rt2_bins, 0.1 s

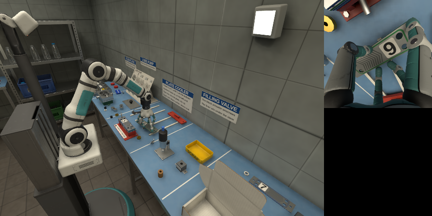R 543 150 48, 1 -1 -100, 95 31 1, 49, tips 0 -33 147, 90 -29 145, 17 27 146, -17 27 146, -89 -29 145. Base. Camera 187 -791 786, 40 76 -51, 89 -46 0

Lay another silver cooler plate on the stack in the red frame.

0 128 128 141 128 128 128 200 128 128 128 128 128 128 128 128 128 128 128 128 128 128 128 128 128 128
